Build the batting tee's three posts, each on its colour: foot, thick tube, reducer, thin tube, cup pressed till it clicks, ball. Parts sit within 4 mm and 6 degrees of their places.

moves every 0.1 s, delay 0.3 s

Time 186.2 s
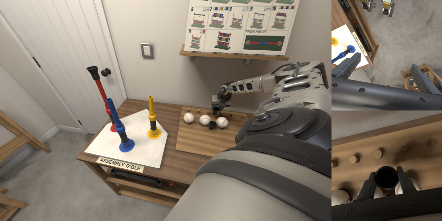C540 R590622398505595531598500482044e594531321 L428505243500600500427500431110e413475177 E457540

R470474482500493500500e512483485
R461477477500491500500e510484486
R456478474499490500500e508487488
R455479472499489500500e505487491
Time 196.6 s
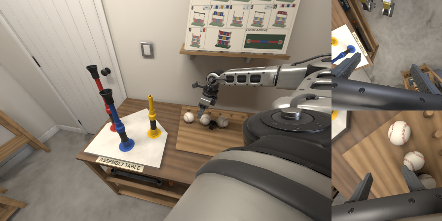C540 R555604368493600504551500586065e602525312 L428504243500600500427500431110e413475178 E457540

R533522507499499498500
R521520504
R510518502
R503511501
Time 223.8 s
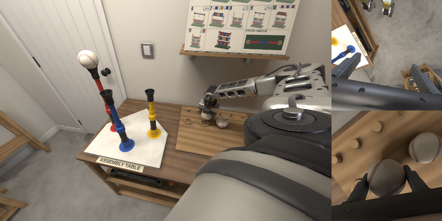C540 R571624385517595526584500445072e594532321 L428504243500600500427500431110e413475178 E457540

R473477491500491500500
R464473488500488500500
R459470486500486500500
R458469484500486500500
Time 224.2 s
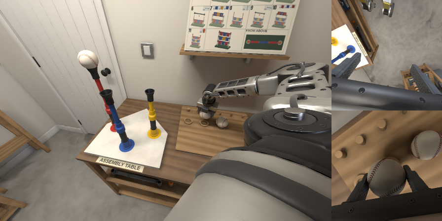C540 R564618383515595527587500451072e596531319 L428504243500600500427500431110e413475177 E457540

R458469483500486500500
R459469483499485500500
R459469482499485500500
R460468481500486501500
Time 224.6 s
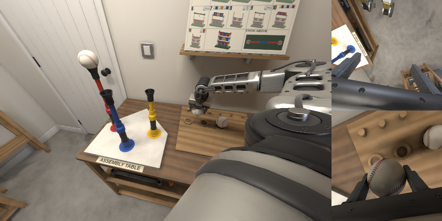C540 R549607378510595530595500468072e596530319 L428504243500600500427500431110e413475177 E457540

R461468480500486501500
R462468479500485500500
R462468478500485500500
R464467476500486500500
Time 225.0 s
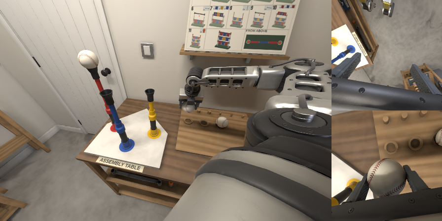C540 R532593370503595531599500489072e594530321 L428505243500600500427500431110e413475177 E457540

R466467474499486500500
R467467473499486500500e481496515 Le500500500
R466467474500485500500e477494516
R464467475500485500500e471494518
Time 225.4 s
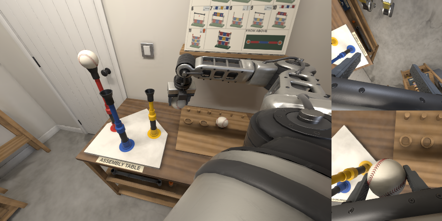C540 R516579360497595531599500510072e589531325 L428505243500600500427500431110e413475177 E457540

R461470477499485500500e466493519
R458471480500485500500e461491519
R456473484500484500500e458490517
R454475487500484500500e455488514
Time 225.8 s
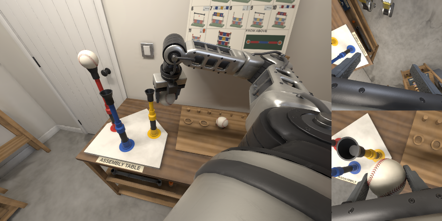C540 R501565349490595529595500532072e579529332 L428504243500600500427500431110e413475178 E457540

R452476490500485501500
R450478492500485501500
R449479494500485501500
R450480496500485500500
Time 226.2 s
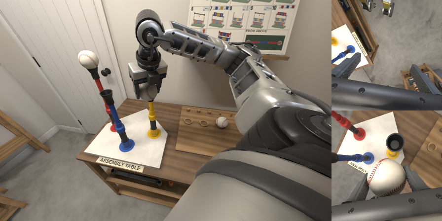C540 R480553342483595526583499555072e556524341 L428505243500600500427500431110e413475177 E457540

R451482498500486500500
R454484499500487501500
R463489499500490501500
R473494500501493501500
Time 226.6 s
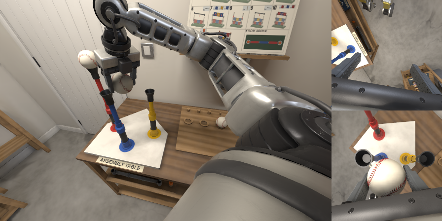C540 R461545340479595522571500570072e541520342 L428505243500600500427500431110e413475177 E457540

R485503501501496501500
R493509501500498501500
R498508501500499500500
R500503500
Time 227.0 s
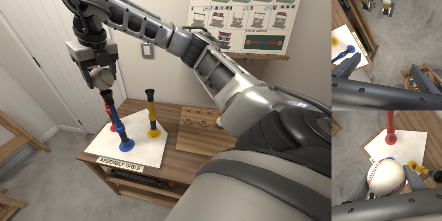C540 R447542339476595519561500579072e526517340 L428505243500600500427500431110e413475177 E457540

hold
hold
hold
R501502501
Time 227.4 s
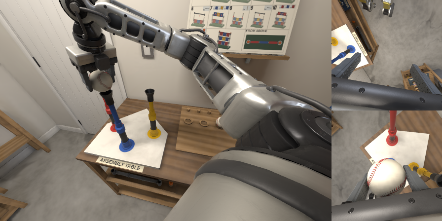C540 R445544339475595519560500580072e525518340 L428505243500600500427500431110e413475177 E457540

R501504501
R501504501
R500504501
R500504500
R500504500
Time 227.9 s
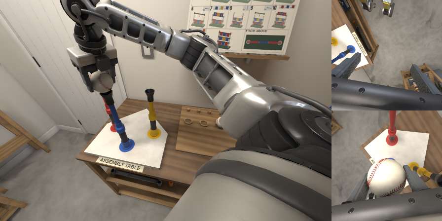C540 R446546340476595519560500580072e526519340 L428505243500600500427500431110e413475177 E457540

R500503500
R500503500
hold
R500502500
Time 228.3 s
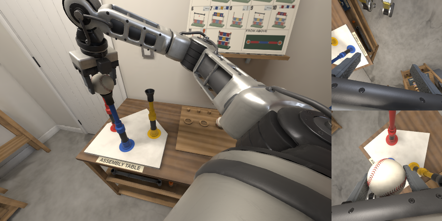C540 R446547340476595519560500580072e526520340 L428505243500600500427500431110e413475177 E457540

hold
hold
R500500500
hold
hold
L500500500
R500500500500500500521
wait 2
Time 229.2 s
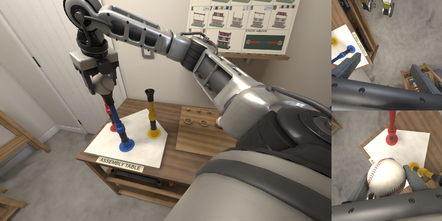C540 R446547340476595519560500580072e526520340 L428505243500600500427500431110e413475177 E457540

hold
R500495500
R502483498
R503470497
R504462496
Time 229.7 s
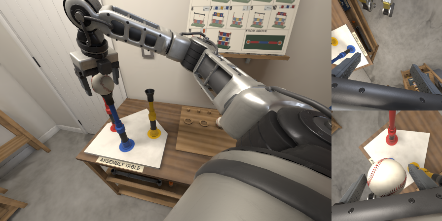C540 R446547340476595519560500580093e526520340 L427505243500600500427500431110e413475178 E457540

R505463496e500475494
R506473497500501500500e504478495
R511488495500503500500e509489499
R520506490500505500500e520497503
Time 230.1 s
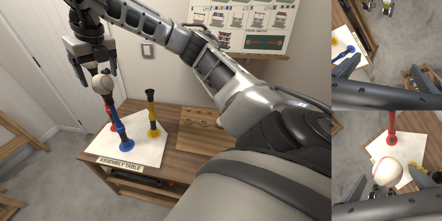C540 R447537339475595519560500580093e525515339 L427505243500600500427500431110e413475178 E457540

R530518485500508500500e531500505
R539526483499510500500e536505505
R542529484499512500500
R544532487500513500500
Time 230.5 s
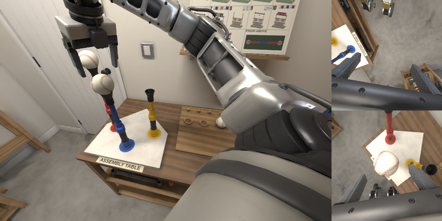C540 R452531336476595520563500578093e530509338 L428505243500600500427500431110e413475178 E457540

R544533491500513500500
R543535497499513499500
R542536503499513499500
R540536509500513500500
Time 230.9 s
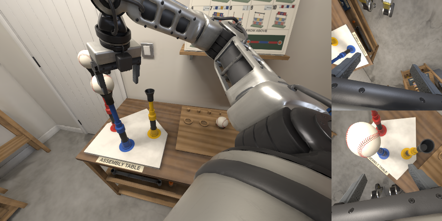C540 R469543330479595524575500566093e545513340 L427504243500600500427500431110e413475178 E457540

R538536515500513500500
R535536522500512499500
R533536527500512499500
R534534528500511500500
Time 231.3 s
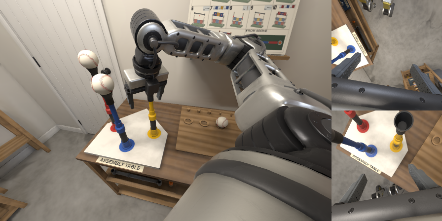C540 R487558330484595527586501550093e563521339 L427504243500600500427500431110e413475177 E457540

R536531527500511500500
R539528526500512500500
R542527525500512500500
R544526523500512500500
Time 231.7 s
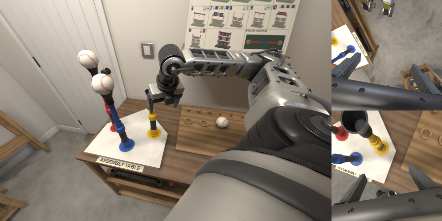C540 R504575342490595529595500532093e583529330 L427504243500600500427500431110e413475177 E457540

R545524521500511499500
R545523521500511500500
R546522520500512500500
R548522519500512500500
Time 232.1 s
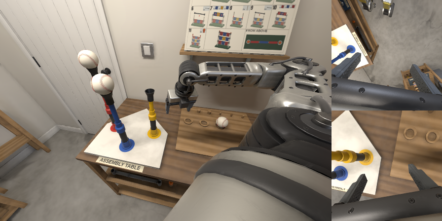C540 R519585352494595530598501517093e594530322 L427504243500600500427500431110e413475177 E457540

R548521518501511500500e515498479
R548520518501511499500e512499482
R548520518500512500500e510500485
R549520517500512500500
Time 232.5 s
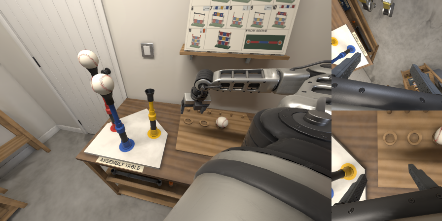C540 R539595360499595530600501500093e603529311 L427504243500600500427500431110e413475177 E457540

R549519516500511500500
R550518516500511499500
R550518516500511500500
R550518515500511500500
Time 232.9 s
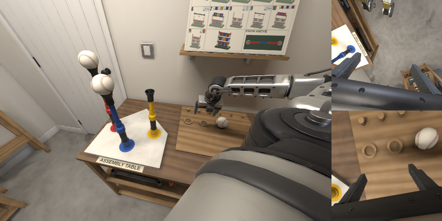C540 R560604368505595530599501483093e607529304 L428505243500600500427500431110e413475177 E457540

R548517515501511500500e500503501
R544515513501510499500e499505503
R536514511500508499500
R523513507500505500500
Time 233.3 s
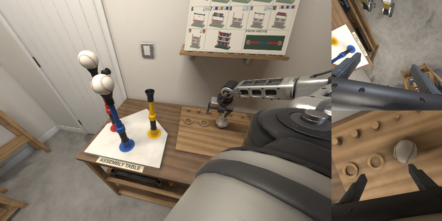C540 R584613376510595528594500466093e608528303 L427505243500600500427500431110e413475177 E457540

R511511503500503500500
R504506501
hold
R500500500
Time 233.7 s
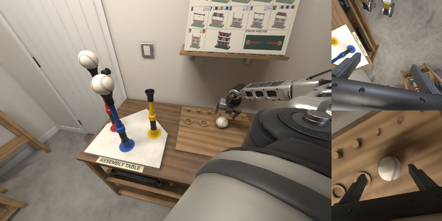C540 R597618380513595528590500457093e607529305 L427505243500600500427500431110e413475177 E457540

hold
R500504500
R500515501
R500525501
R500531501
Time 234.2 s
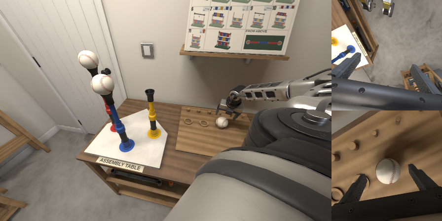C540 R598620380514595527590500455093e606529306 L427505243500600500427500431110e413475177 E457540

R500530500
R500524500
R500517500
hold
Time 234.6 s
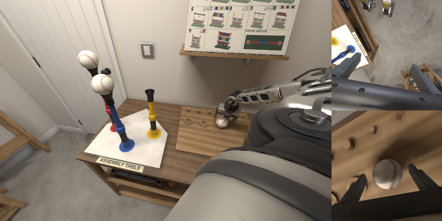C540 R598629380514595527590500455093e603531311 L428505243500600500427500431110e413475177 E457540

R500502500
hold
R500500500501499500460
R500500500501499500460
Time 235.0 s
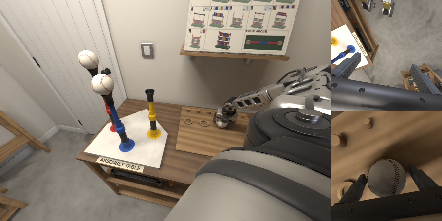C540 R598637380514595527590500455093e599532316 L428505243500600500427500431110e413475177 E457540

R500500500500500500460
R500500500499500500490
R500497500500500500490
R500491500500500500490
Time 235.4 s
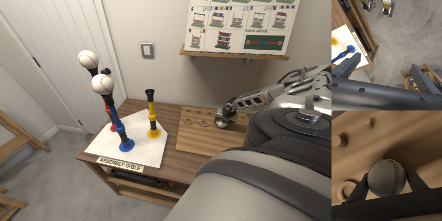C540 R598637380513595528590500456072e599532316 L427505243500600500427500431110e413475177 E457540

R500483500
R500477500
R500475500
R500479500
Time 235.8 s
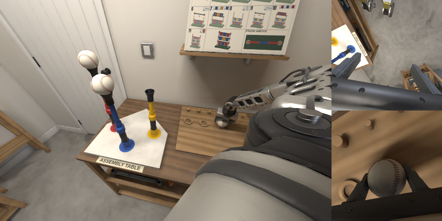C540 R598634380514595528590500456072e600532315 L427505243500600500427500431110e413475177 E457540

R500486500
R500493500
hold
hold
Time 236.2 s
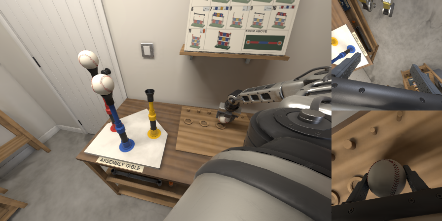C540 R598625380513595528590500456072e604530309 L427505243500600500427500431110e413475177 E457540

R488492496500497500500
R475482492500494500500
R465474488500491500500e509499485
R460471485500489500500
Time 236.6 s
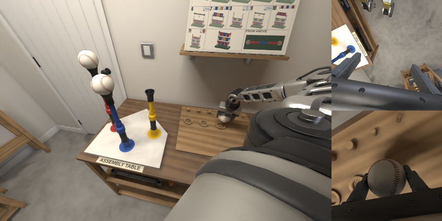C540 R597624380513595528590500456072e605529308 L427505243500600500427500431110e413475177 E457540

R457469485500489500500
R456469485500489500500
R456469485500488500500
R456469485500488500500
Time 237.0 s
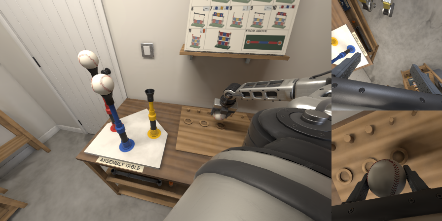C540 R582613375510595530595500469072e608528303 L427505243500600500427500431110e413475177 E457540

R456469485499489500500
R456469485499489501500
R456469485500488501500e494504510
R456469486500488500500e492506515
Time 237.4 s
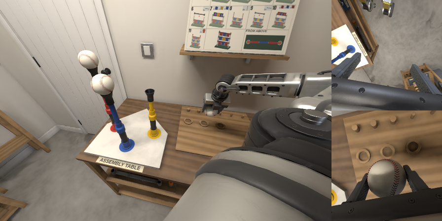C540 R563599368505595531599500486072e609527301 L428505243500600500427500431110e413475178 E457540

R456468486500488500500e489506519
R456468487500489500500
R456468489500489500500
R455468491500488500500
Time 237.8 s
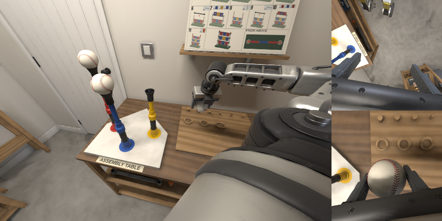C540 R545586362499595531600500503072e607528305 L428504243500600500427500431110e413475178 E457540

R454469496499488500500
R453471501499488501500
R452472504500488501500
R451473505501489500500
